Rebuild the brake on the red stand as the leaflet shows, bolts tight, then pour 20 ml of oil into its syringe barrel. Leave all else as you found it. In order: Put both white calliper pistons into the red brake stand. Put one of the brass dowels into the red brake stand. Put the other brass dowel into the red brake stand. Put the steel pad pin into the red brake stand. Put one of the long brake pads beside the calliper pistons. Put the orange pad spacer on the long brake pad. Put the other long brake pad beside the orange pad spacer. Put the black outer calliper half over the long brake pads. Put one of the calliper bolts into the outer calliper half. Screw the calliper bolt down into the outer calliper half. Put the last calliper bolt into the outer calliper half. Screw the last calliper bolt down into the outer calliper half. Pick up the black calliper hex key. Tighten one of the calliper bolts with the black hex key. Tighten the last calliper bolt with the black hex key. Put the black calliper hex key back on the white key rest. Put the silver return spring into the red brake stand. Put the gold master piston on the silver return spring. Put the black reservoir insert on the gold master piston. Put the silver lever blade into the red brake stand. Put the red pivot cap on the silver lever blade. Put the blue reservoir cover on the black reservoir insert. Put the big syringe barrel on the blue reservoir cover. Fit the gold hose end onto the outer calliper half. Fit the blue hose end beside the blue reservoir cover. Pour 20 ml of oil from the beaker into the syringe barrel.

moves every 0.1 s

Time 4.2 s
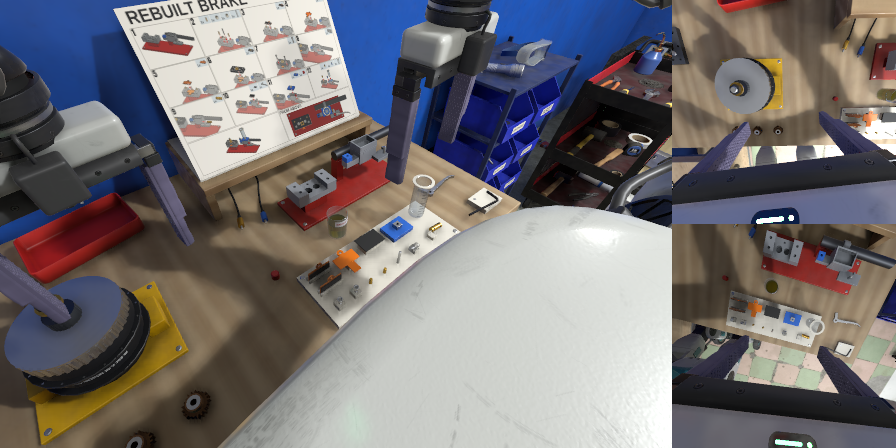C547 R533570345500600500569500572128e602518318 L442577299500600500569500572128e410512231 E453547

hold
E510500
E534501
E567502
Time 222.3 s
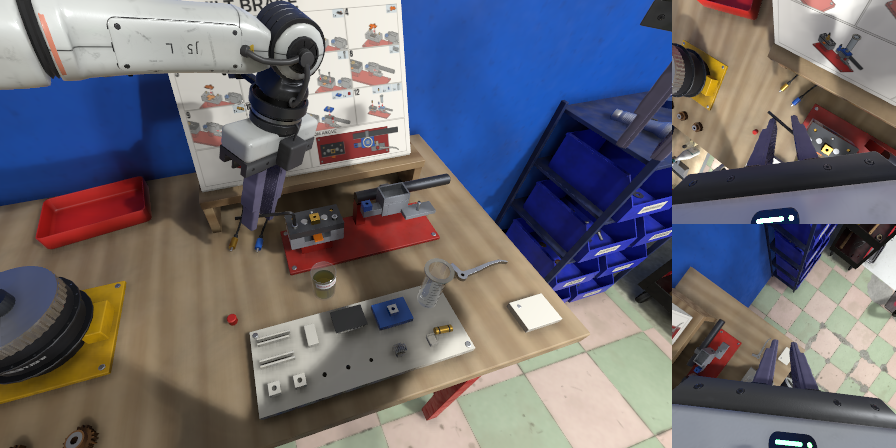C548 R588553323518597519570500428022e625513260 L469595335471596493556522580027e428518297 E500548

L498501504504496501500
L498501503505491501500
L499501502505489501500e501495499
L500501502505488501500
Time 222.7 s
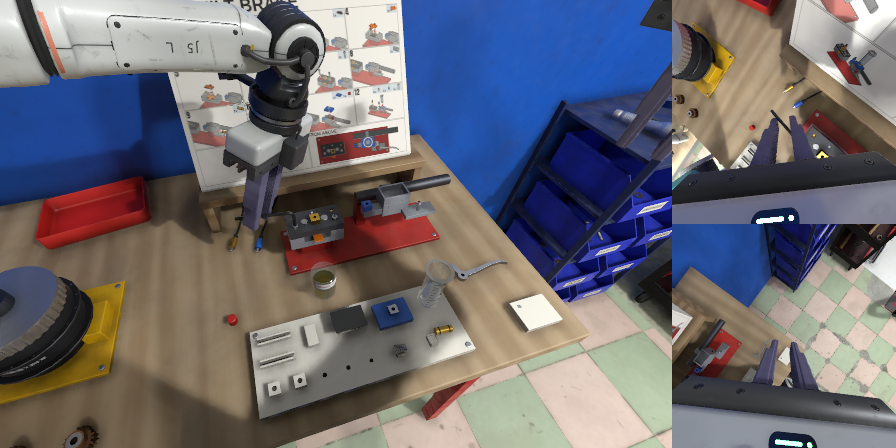C548 R588553323519597519570500428022e625513260 L469595334470595493539519590020e428517297 E500548

L501501502506488501500
L501501501506488501500
L500501501505487501500
L500501500505487501500
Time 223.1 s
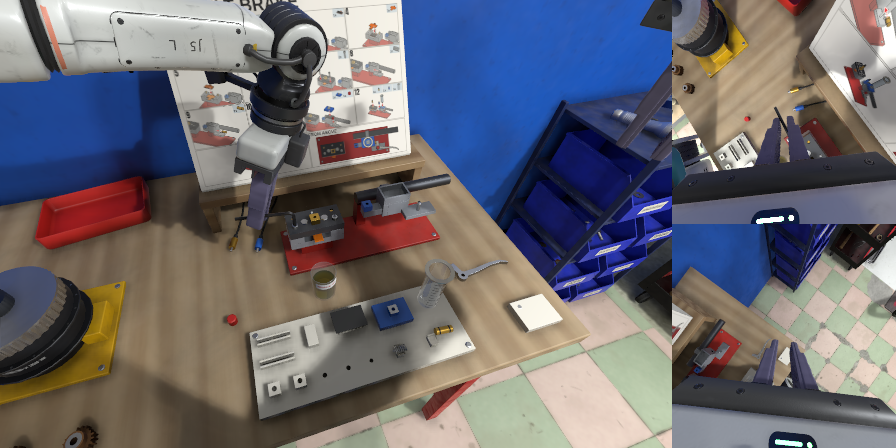C548 R588553323519597518570500428022e625513260 L469595334470595492515513598011e429516297 E500548

L500501500505487501500
L501501499505486501500
L501500498504486501500
L501500497504486501500
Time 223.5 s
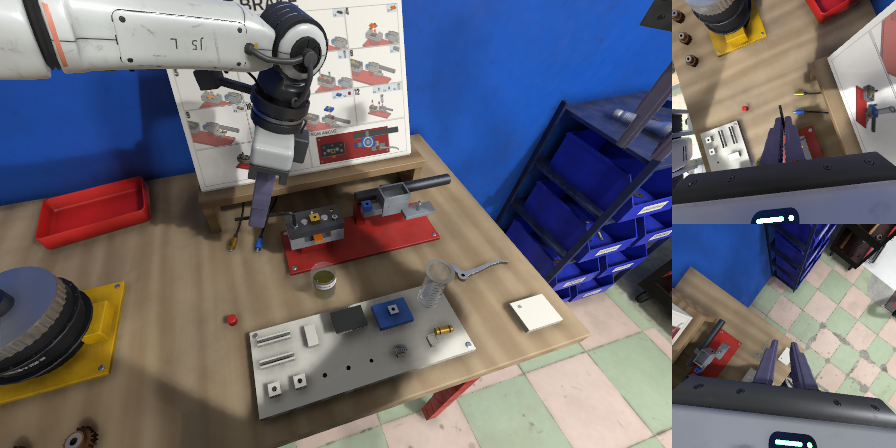C549 R588553323519597518570500428022e625513259 L469595334470595492491506599005e430515297 E500548

L501500497503487501500
L500500498502493501500
L500500500501498500500
hold
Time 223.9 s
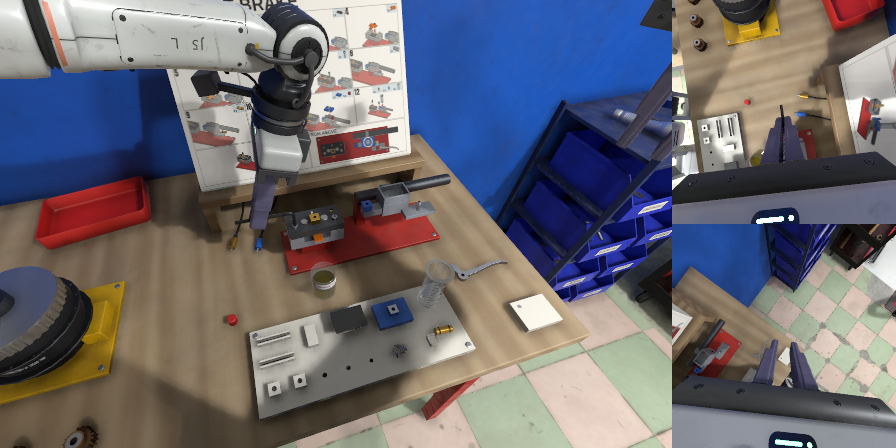C549 R588553323519597518570500428022e625513259 L469595332470595491476502597003e429515297 E500548

hold
L500499501
L500498501
L500496501
L500495501
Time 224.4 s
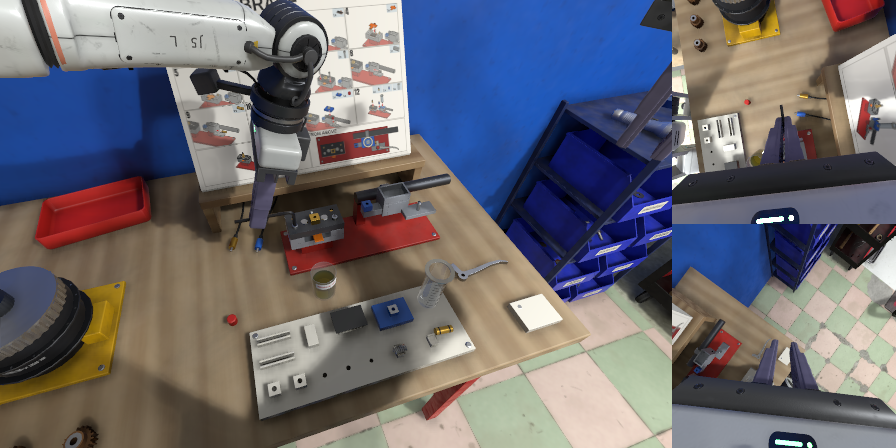C549 R588553323519597518570500428022e625513259 L469594333470595490476502597003e430515297 E500548

L500495500
L500495499
L500493500
L501490500500499500500
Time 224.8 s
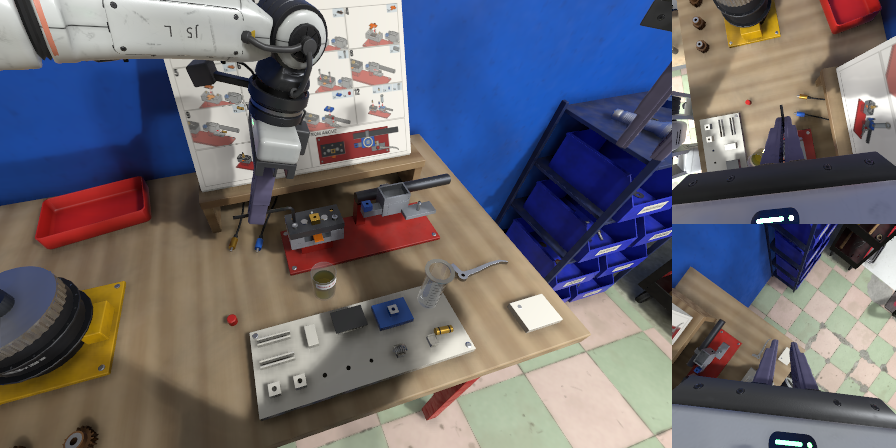C549 R588553323519597518570500428022e625513259 L469592333470595491476502597003e429514296 E500548

L506485501502494500500
L513482501504487499500
L518485502506477498500e509490497
L520490502508469497500e508492498
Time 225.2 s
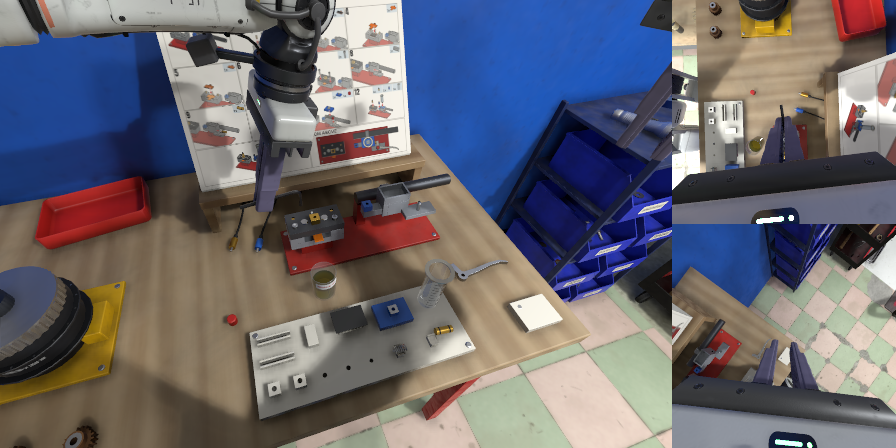C548 R588553323519597518570500428022e625513259 L474585333474596490457497590003e432510295 E500548

L520494502508465496500e505494498
L520496502507465495500
L520497503506464495500
L521498502505463496500
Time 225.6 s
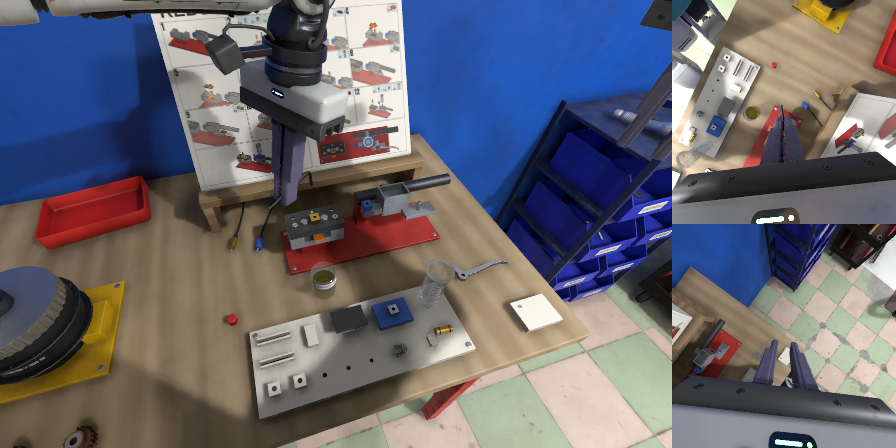C549 R588553323519597518570500428022e625513259 L483583334486598490416493555003e434508295 E500548

L521499502504463496500
L520500502503464495500
L520501502502464495500
L520501502500463495500
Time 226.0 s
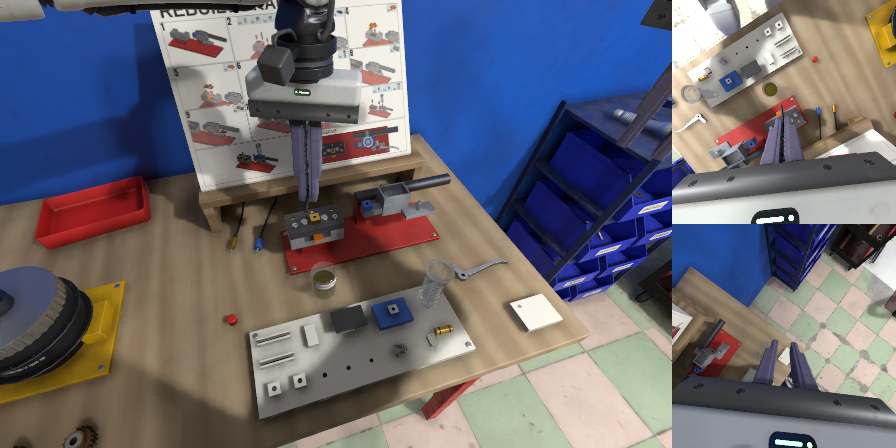C549 R588553323519597518570500428022e625513259 L492583335498599490400498502003e435508295 E500548

L521502502499463495500
L521503502498463495500e504498500
L520504502497464495500
L520504503496464495500
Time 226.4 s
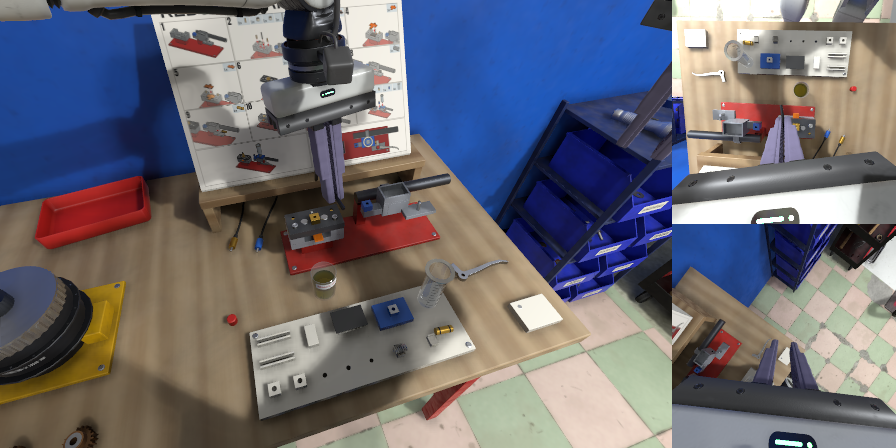C549 R588553323519597518570500428022e625513259 L500584336510599489411504454003e437507295 E500548

L520505502495464495500
L520506502494464495500
L520509502493465495500
L519512502493469495500
